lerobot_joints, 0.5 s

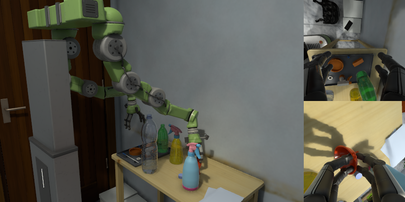R joints 9 26 22 20 7 -93 146, 520 -357 67, -19 -32 -93, -49 -79 37, 1, tips 18 -7 147, 18 10 147, -18 9 146, -18 -9 146. L joints -5 -19 73 34 29 -96 -151, 522 159 160, 14 -2 -99, 99 -8 14, 115, tips 19 66 147, 18 -65 147, -18 -65 147, -18 65 147. Torso joints 838. Base. Camera -505 -1035 681, 69 69 -22, 71 -71 -1
{"right_j1.pos": 9.3, "right_j2.pos": 25.8, "right_j3.pos": 22.3, "right_j4.pos": 20.3, "right_j5.pos": 7.2, "right_j6.pos": -92.8, "right_j7.pos": 146.1, "right_grip.pos": 1, "right_thumb_x.pos": 17.8, "right_thumb_y.pos": -7.3, "right_thumb_z.pos": 146.9, "right_index_x.pos": 18.4, "right_index_y.pos": 10.2, "right_index_z.pos": 147.5, "right_middle_x.pos": -18.4, "right_middle_y.pos": 9.3, "right_middle_z.pos": 146.3, "right_ring_x.pos": -18.4, "right_ring_y.pos": -8.7, "right_ring_z.pos": 146.3, "left_j1.pos": -4.9, "left_j2.pos": -18.9, "left_j3.pos": 72.8, "left_j4.pos": 34.4, "left_j5.pos": 29.4, "left_j6.pos": -96.2, "left_j7.pos": -150.5, "left_grip.pos": 91, "left_thumb_x.pos": 18.9, "left_thumb_y.pos": 65.6, "left_thumb_z.pos": 146.7, "left_index_x.pos": 18.4, "left_index_y.pos": -65.0, "left_index_z.pos": 146.8, "left_middle_x.pos": -18.4, "left_middle_y.pos": -64.9, "left_middle_z.pos": 146.7, "left_ring_x.pos": -18.4, "left_ring_y.pos": 64.6, "left_ring_z.pos": 147.0, "t1.pos": 838.2, "forward.pos": 0.0, "left.pos": 0.0, "turn_left.pos": 0.0}

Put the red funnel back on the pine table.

{"right_j1.pos": 9.3, "right_j2.pos": 25.9, "right_j3.pos": 22.3, "right_j4.pos": 20.2, "right_j5.pos": 7.2, "right_j6.pos": -92.7, "right_j7.pos": 146.1, "right_grip.pos": 18, "right_thumb_x.pos": 17.8, "right_thumb_y.pos": -21.7, "right_thumb_z.pos": 146.0, "right_index_x.pos": 18.4, "right_index_y.pos": 21.9, "right_index_z.pos": 146.6, "right_middle_x.pos": -18.4, "right_middle_y.pos": 22.5, "right_middle_z.pos": 146.4, "right_ring_x.pos": -18.4, "right_ring_y.pos": -22.5, "right_ring_z.pos": 146.4, "left_j1.pos": -4.9, "left_j2.pos": -18.9, "left_j3.pos": 72.8, "left_j4.pos": 34.4, "left_j5.pos": 29.4, "left_j6.pos": -96.2, "left_j7.pos": -150.5, "left_grip.pos": 91, "left_thumb_x.pos": 18.9, "left_thumb_y.pos": 65.6, "left_thumb_z.pos": 146.7, "left_index_x.pos": 18.4, "left_index_y.pos": -65.5, "left_index_z.pos": 146.7, "left_middle_x.pos": -18.4, "left_middle_y.pos": -64.9, "left_middle_z.pos": 146.7, "left_ring_x.pos": -18.4, "left_ring_y.pos": 64.6, "left_ring_z.pos": 147.1, "t1.pos": 838.1, "forward.pos": 0.1, "left.pos": 0.0, "turn_left.pos": 0.0}
